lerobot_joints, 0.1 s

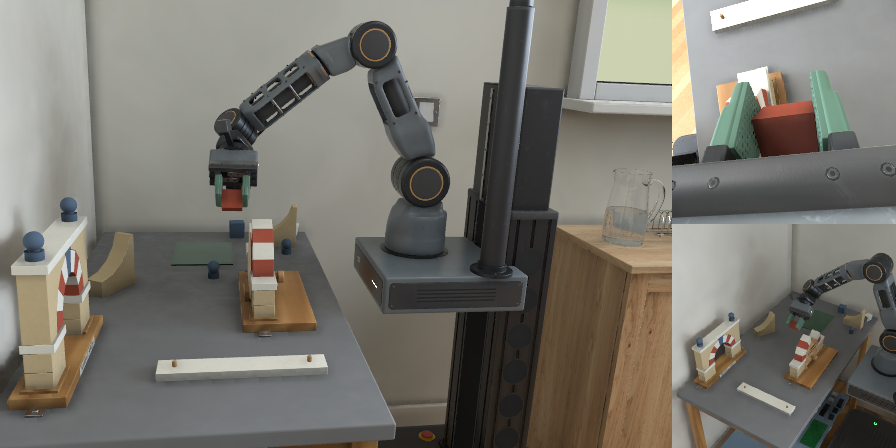R joints 1 18 112 62 66 -123, 482 142 238, 6 81 -59, 100 -7 0, 40. Torso joints 466. Base. Camera 504 1375 510, -18 -95 -25, -98 17 5
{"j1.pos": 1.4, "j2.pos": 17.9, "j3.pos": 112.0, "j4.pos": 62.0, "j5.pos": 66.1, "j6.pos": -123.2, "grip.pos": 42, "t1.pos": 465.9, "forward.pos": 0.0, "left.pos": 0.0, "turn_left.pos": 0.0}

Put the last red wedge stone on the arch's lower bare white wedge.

{"j1.pos": 10.0, "j2.pos": 16.3, "j3.pos": 117.6, "j4.pos": 62.3, "j5.pos": 75.9, "j6.pos": -132.9, "grip.pos": 32, "t1.pos": 465.8, "forward.pos": 0.0, "left.pos": 0.0, "turn_left.pos": 0.0}
